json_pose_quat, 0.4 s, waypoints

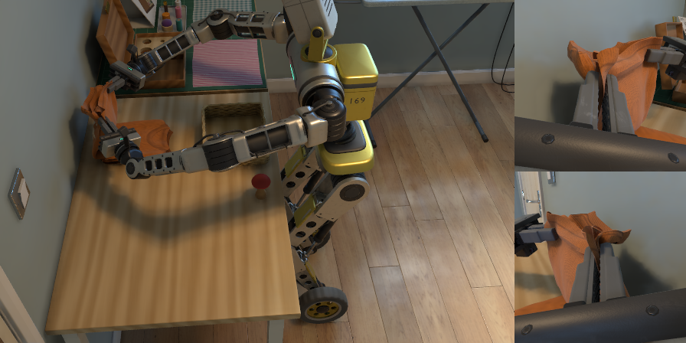R 676 -142 187, 53 83 15, 80 -55 24, 3. L 678 14 180, 52 -84 16, -81 -54 -24, 6. Base. Camera 355 1315 1271, -7 -69 -72, -99 10 0
{"right": {"position": [0.676, -0.142, 0.187], "rotation": [0.281, -0.528, -0.381, -0.705], "gripper": 0.003}, "left": {"position": [0.678, 0.014, 0.180], "rotation": [0.287, 0.524, -0.383, 0.704], "gripper": 0.006}, "base": [0.000, 0.000, 0.000]}

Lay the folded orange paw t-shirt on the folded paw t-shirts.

{"right": {"position": [0.616, -0.141, 0.146], "rotation": [0.233, -0.417, -0.571, -0.668], "gripper": 0.000}, "left": {"position": [0.621, 0.017, 0.141], "rotation": [0.238, 0.413, -0.573, 0.667], "gripper": 0.008}}
